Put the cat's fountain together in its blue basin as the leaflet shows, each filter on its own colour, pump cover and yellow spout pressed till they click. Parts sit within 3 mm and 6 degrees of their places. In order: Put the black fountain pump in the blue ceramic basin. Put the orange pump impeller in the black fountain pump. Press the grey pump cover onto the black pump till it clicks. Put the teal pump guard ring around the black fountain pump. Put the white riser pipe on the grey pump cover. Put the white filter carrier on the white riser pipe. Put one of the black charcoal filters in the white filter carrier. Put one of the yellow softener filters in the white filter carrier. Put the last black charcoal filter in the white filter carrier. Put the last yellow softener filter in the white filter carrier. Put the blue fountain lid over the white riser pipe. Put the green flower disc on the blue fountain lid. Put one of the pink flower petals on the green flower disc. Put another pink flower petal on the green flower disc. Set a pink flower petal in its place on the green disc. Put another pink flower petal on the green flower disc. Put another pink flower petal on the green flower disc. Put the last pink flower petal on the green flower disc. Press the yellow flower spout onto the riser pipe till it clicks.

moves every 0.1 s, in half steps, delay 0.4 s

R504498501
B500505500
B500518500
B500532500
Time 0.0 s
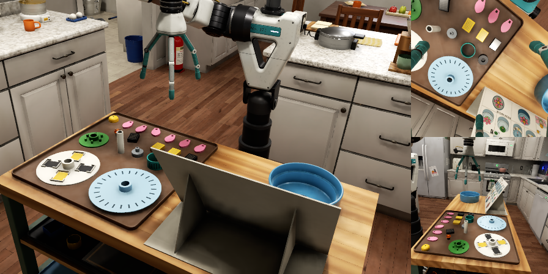C530 R483608515500600500591500460175t500404700i583548700m417548700e439549590

B500538500
B500532500
B500517500
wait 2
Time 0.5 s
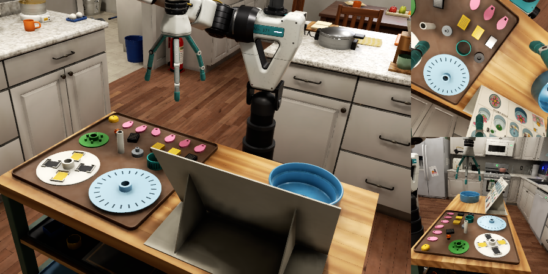C530 R490608512501600500591499459175t500404700i583548700m417548700e445549587

hold
hold
hold
hold
hold
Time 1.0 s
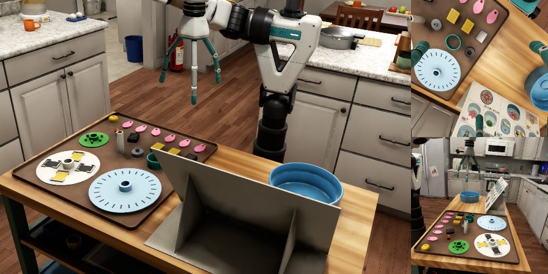C530 R498608509500600500591500459175t500404700i583548700m417548700e452550585

hold
hold
hold
R500508500500496500500t500502500i498499500m502499500
R498522500500490500500t500508500i493496500m507496500
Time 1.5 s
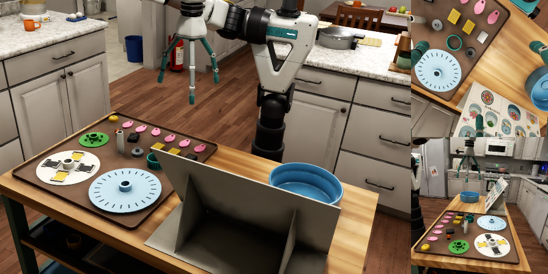C530 R498608509500600500592500460175t500404700i583548700m417548700e453549584

R495544497500478500500t500512500i490494500m510494500
R491562494500466500500t500511500i490495500m510495500
R489574493500454500500t500511500i491495500m509495500
R490580491500444500500t500511500i491495500m509495500
R490582491500438500500t500511500i491494500m509494500
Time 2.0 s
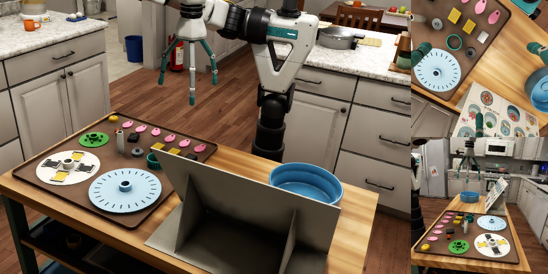C530 R497609509500600500593500462166t500410700i577545700m423545700e452550584

R490584491500434502500t500511500i491494500m509494500
R488584491498432500500t500511500i490494500m510494500
R488584491498432500500t500511500i490495500m510495500
R488584491498436500500t500511500i490495500m510495500e490538500
R487584493500440502500t500511500i490494500m510494500e493536496
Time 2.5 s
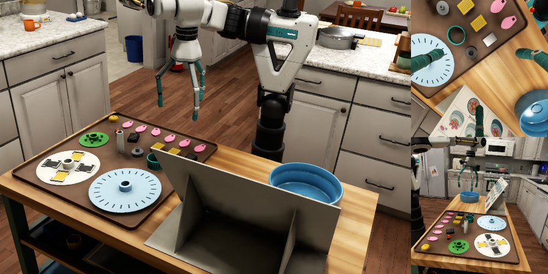C530 R495624507500600501600500494128t500430700i562535700m438535700e450558583

R488584491500450502500t500511500i490494500m510494500
R488584491500460502500t500512500i490494500m510494500
R488584491498474500500t500512500i490494500m510494500
R487582493t500511500i490494500m510494500
R491580494t500511498i486492498m514492498
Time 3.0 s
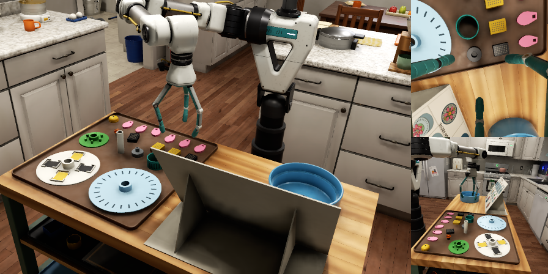C530 R491641505500600500593500537090t500449700i545526700m455526700e448566582

R495574497500498500500t500502500i499499500m501499500
R499558498t500499500i501500500m499500500
R500540500
R502522500
hold
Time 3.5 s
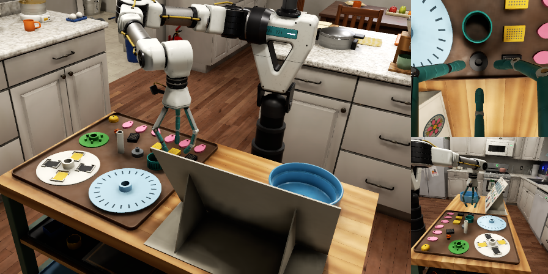C530 R489657503500600500587500550050t500468699i527516699m473516699e447573581

hold
hold
hold
hold
hold
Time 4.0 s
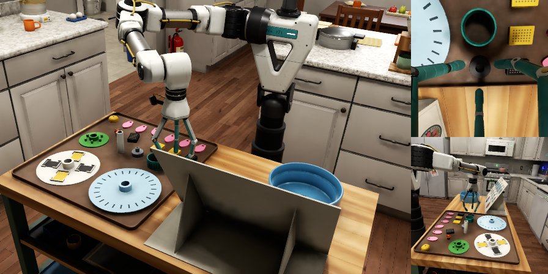C530 R488664503500600500586500550056t500466699i530517699m470517699e447577580

R506496501
hold
R508496502
R506496501
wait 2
R502508500
R502520500
R502538500
R504550501
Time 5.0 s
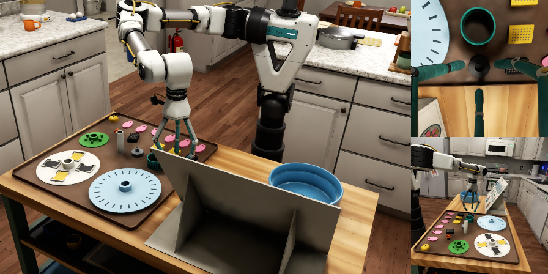C530 R489664503500600500586500550056t500466699i530517699m470517699e447577580

R503548503
R501536502
R501522502
hold
hold
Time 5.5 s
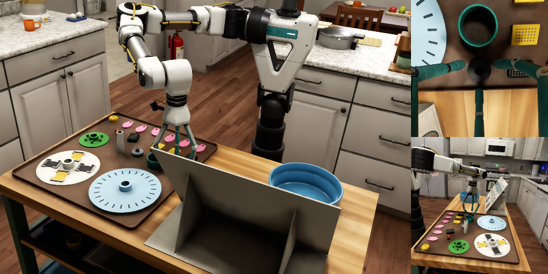C530 R489670503500600500586499550056t500466699i530517699m470517699e447579579

R504498501500500502500
hold
hold
Rt500502500i498499500m502499500
Rt500508500i493496500m507496500
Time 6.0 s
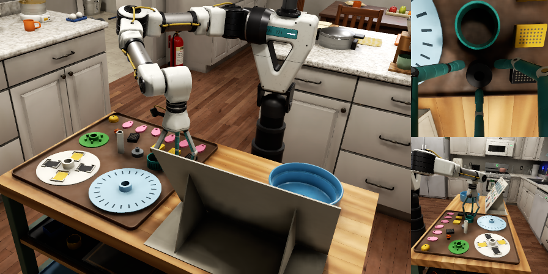C530 R489674503500600500586500550056t500466699i530517699m470517699e447582579

Rt500502500i499500500m501500500
Rt500505499i493496499m507496499
Rt500502500i498499500m502499500
Rt500504500i496498500m504498500
Rt500501500i497498500m503498500
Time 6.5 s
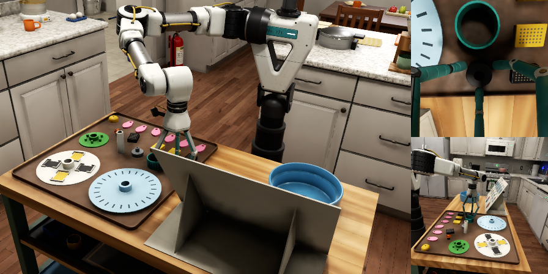C530 R489674503500600500586500550046t500471699i526514699m474515699e447582579

Rt500507498i489494497m511494497
Rt500514496i481489494m519489494
Rt500515496i480489493m520489493
hold
Rm519489493
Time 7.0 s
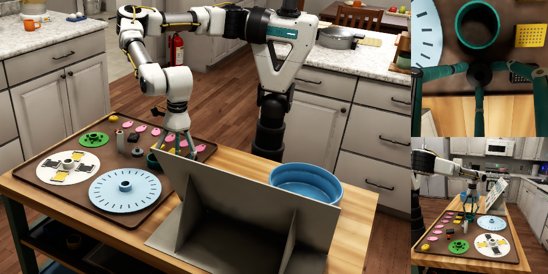C530 R489674503500600500586500550041t500473699i523513699m477513699e447581579

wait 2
R502486500
R504474501e499484504
R511450498
R526434494
R560430482
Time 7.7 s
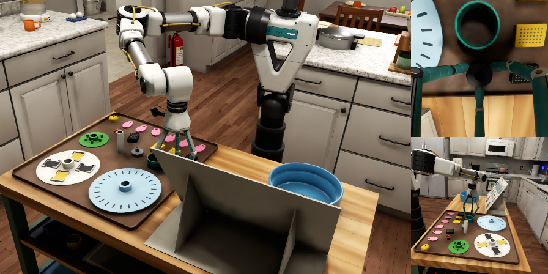C530 R489674503500600500586500550038t500474698i522512699m478513699e447582579

R594438469
R625454460
R643464453
R654470451i480490493m518488494
R658472450e584482399
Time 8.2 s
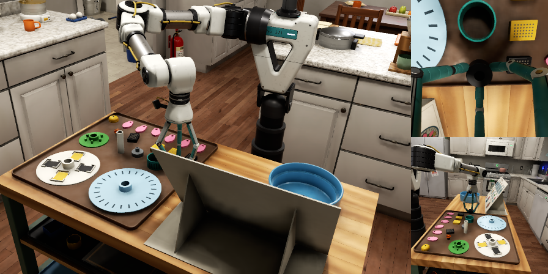C530 R492666502500600500586500550038t500474698i522512699m478513699e448577578

R658472450
R658470450
R658472450
R658474450
R658488452
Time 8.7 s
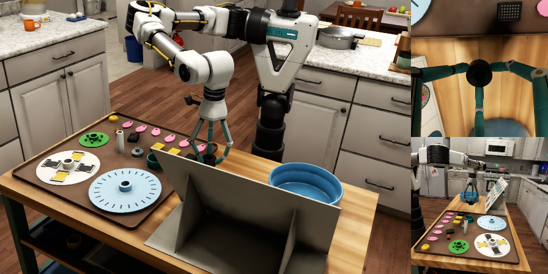C530 R518659493499600500587500550038t500474698i522512699m478512699e461573559

R658502452
R654520451
R649534454
R634546458
R613552466
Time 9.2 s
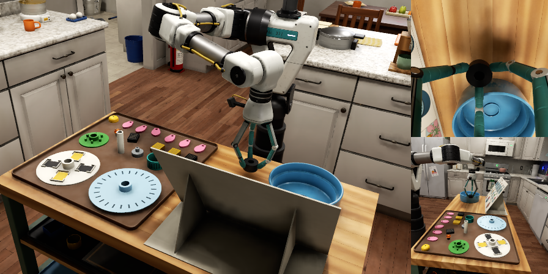C530 R548654483499600501586500550038t500474698i522512699m478512699e482571541

R587556474
R562554482
R538544489
R520534495
hold
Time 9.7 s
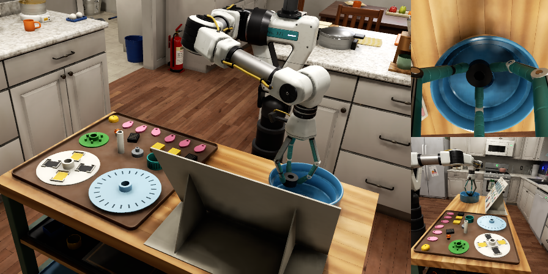C530 R575661475499600501586500550038t500474698i522512699m478512699e507576529

R504510501498500500500
hold
hold
hold
Ri481489493m519489493
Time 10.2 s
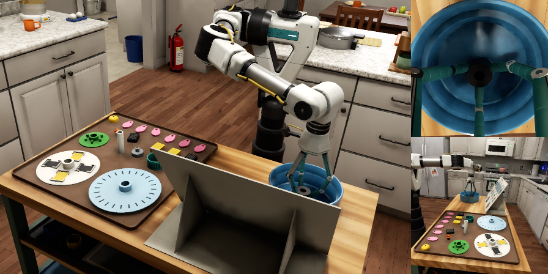C530 R583669472499600500586500550038t500474698i522512699m478512699e515582527

hold
R503498503
R505500503
R507502504
R507504506
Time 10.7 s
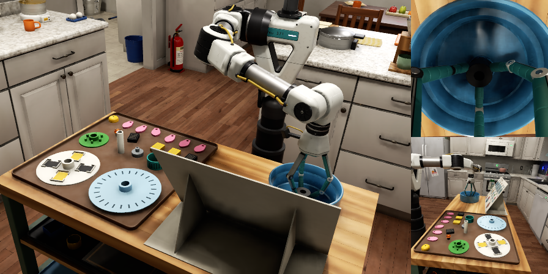C530 R583670472500600500586500550038t500474698i522512699m478512699e514582527

R505506505
R503506503
R503506503
R504504501
R502504500
R502504500
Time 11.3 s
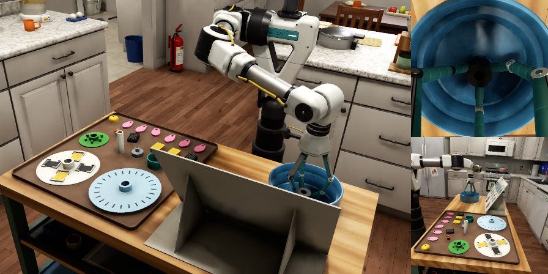C530 R584671472500600500586500550038t500474698i522512699m478512699e515582527

R501504502
R501506502
hold
R502504500
hold
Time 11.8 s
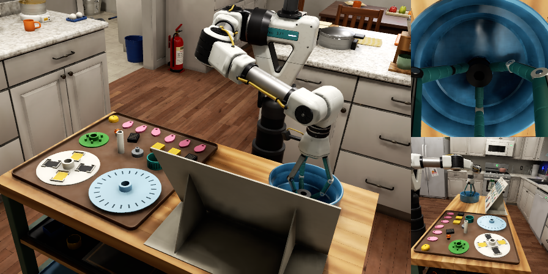C530 R584672472500600500586500550038t500474698i522512699m478512699e515583527

hold
hold
hold
hold
Rt500507498i490495497m509494497
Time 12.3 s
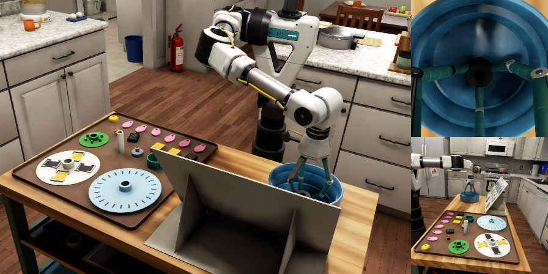C530 R584673472500600500586500550038t500474698i522512699m478512699e515584527

Rt500501500i500500501m500500501
Rt500499500i501500500m499500500
Rt500499500i501501500m499501500
Rt500498500i501501500m499501500
Rt500498500i502501500m498501500
Rt500496500i503502500m497502500
Rt500497500i504502500m496502500
Ri503502500
Rt500499500m498501500
hold
Rt500499501
hold
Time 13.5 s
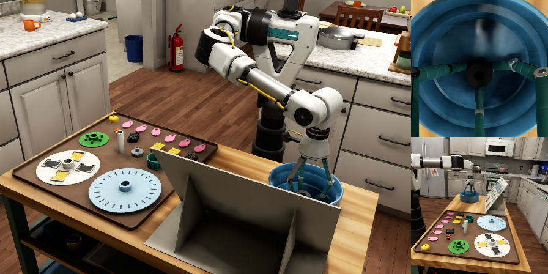C530 R584673472500600500586500550050t500468699i527515699m473515699e515584527

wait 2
R501488502
R499474504
R490450508
R475430517
R442422535
R411426554
R383438568e374446552
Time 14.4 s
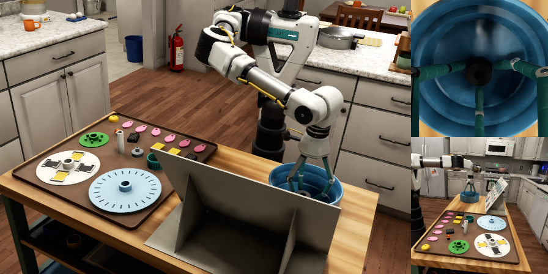C530 R584671473500600500586500550053t500467700i529516699m471516699e515583527

R366450576e363458563
R359466581e361468573
R356480584
R356490584502498500500
R356496584
